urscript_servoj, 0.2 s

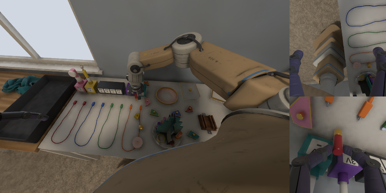R joints 88 15 -110 76 -65 -15 75, 504 -193 72, 29 -7 -95, 24 97 0, 14, tips 0 -16 146, 0 15 146. L joints 140 33 -113 125 -70 36 -40, 309 229 321, 0 0 -100, 76 -65 0, 126, tips 0 75 146, 0 -74 147. Torso joints 527. Base. Head -29 52. Camera 87 -36 610, 54 -30 -79, -48 -88 0
servoj([1.5410, 0.2573, -1.9215, 1.3219, -1.1289, -0.2536, 1.3137]) # right
rq_move(226) # right
set_thumb([0.000, -0.016, 0.146]) # right
set_index([0.000, 0.015, 0.146]) # right
servoj([2.4519, 0.5700, -1.9802, 2.1783, -1.2304, 0.6338, -0.7059]) # left
rq_move(0) # left
set_thumb([0.000, 0.075, 0.146]) # left
set_index([0.000, -0.074, 0.147]) # left
set_torso([0.527])
set_base([0.000, 0.000, 0.0000])
set_head([-0.4988, 0.9011])

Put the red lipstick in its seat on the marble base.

servoj([1.5986, 0.2752, -1.8852, 1.3736, -1.1963, -0.2283, 1.3433]) # right
rq_move(254) # right
set_thumb([0.000, -0.003, 0.141]) # right
set_index([0.000, -0.003, 0.139]) # right
servoj([2.4522, 0.5703, -1.9799, 2.1794, -1.2303, 0.6337, -0.7051]) # left
